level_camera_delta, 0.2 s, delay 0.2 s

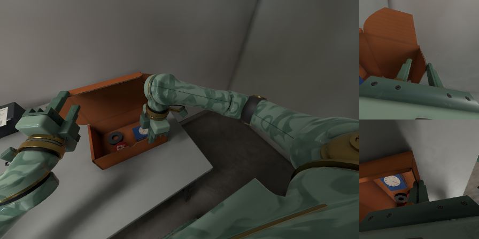R -103 432 263, -27 95 -15, 47 0 -88, 2. L -294 260 270, -12 0 99, 0 -100 0, 40. Base. Camera 501, 0 77 63, 100 0 0

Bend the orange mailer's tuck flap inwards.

R500499500500500500528 L460490475468497483500 B500500500
